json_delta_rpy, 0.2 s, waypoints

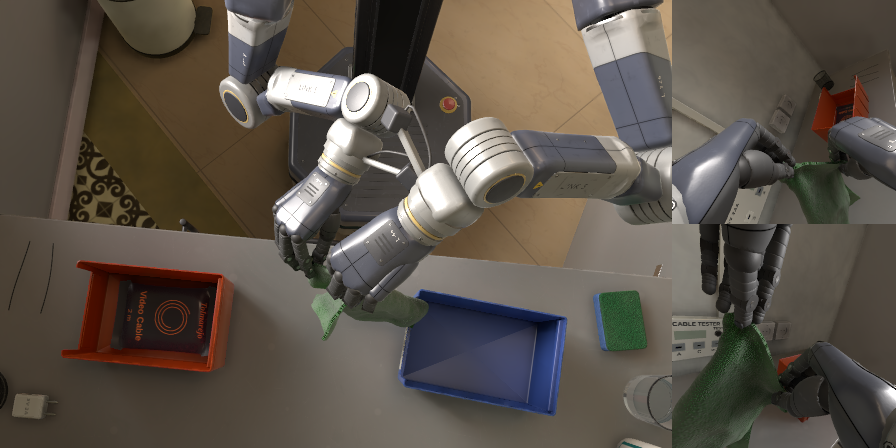R 457 -145 195, 62 -2 -79, 49 -77 40, 0, tips 16 38 126, 22 53 126, 3 50 127, -12 47 122, -28 49 110. L 482 -93 301, 22 -16 -96, -54 80 -26, 0, tips 13 -42 126, 22 -52 126, 4 -53 128, -12 -47 122, -28 -49 109. Camera 562 -104 1067, -18 -1 -98, -2 100 0

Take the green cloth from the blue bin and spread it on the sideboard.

{"right": {"position": {"x": -0.9, "y": 1.8, "z": -1.6}, "thumb": {"thumb_x": 0.2, "thumb_y": 17.9, "thumb_z": -6.0}, "index": {"index_x": -1.2, "index_y": -9.1, "index_z": -3.4}, "middle": {"middle_x": 1.1, "middle_y": -6.3, "middle_z": -3.1}, "ring": {"ring_x": 0.0, "ring_y": -0.1, "ring_z": 0.0}, "little": {"little_x": 0.1, "little_y": 0.0, "little_z": 0.0}}, "left": {"position": {"x": -0.1, "y": -0.1, "z": 0.2}, "thumb": {"thumb_x": 3.0, "thumb_y": -19.2, "thumb_z": -6.5}, "index": {"index_x": -1.5, "index_y": 9.2, "index_z": -3.7}, "middle": {"middle_x": 0.7, "middle_y": 8.2, "middle_z": -3.9}, "ring": {"ring_x": 0.0, "ring_y": -0.8, "ring_z": -0.1}, "little": {"little_x": 0.1, "little_y": 0.0, "little_z": 0.0}}}
